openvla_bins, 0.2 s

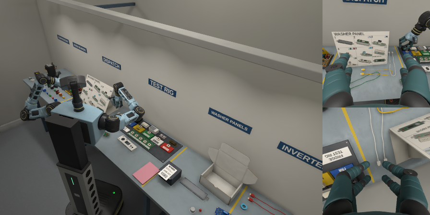R -401 -20 1858, -18 71 68, -50 -67 55, 26, tips 19 -21 131, 19 21 130, -19 21 130, -19 -21 130. L -768 -193 1703, 61 10 78, 70 40 -60, 112, tips 19 66 131, 19 -66 131, -19 -66 131, -19 66 131. Base. Camera 1219, 5 -82 -57

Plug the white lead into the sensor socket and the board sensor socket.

125 137 154 134 139 92 62 128 128 128 128 128 128 128 128 128 128 128 128 128 128 128 128 128 128 255 128 128 128 128 128 128 128 128 128 128 128 128 128 128 128
